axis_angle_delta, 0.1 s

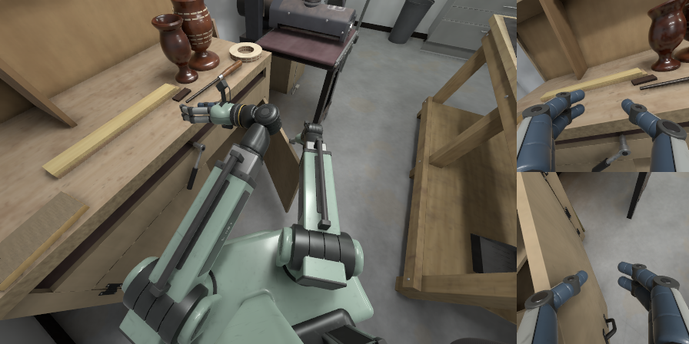R 574 -398 262, 50 -16 -85, -30 -95 0, 43, tips 0 -30 146, 12 29 147, -12 29 146. L 505 53 625, 62 76 -17, 69 -64 -35, 52, tips 0 35 145, 12 -33 146, -12 -34 146. Camera 26 -19 967, 51 -14 -85, -26 -96 0

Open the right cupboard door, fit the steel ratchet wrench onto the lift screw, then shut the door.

right position: -0.3 7.7 -0.2; rotation: 0.14 0.50 0.86 8.7; gripper: 4.3; thumb: 0.0 0.0 0.0; index: 0.0 0.0 0.0
left gripper: 5.2; thumb: 0.0 0.0 0.0; index: 0.0 0.0 0.0; middle: 0.0 0.0 0.0
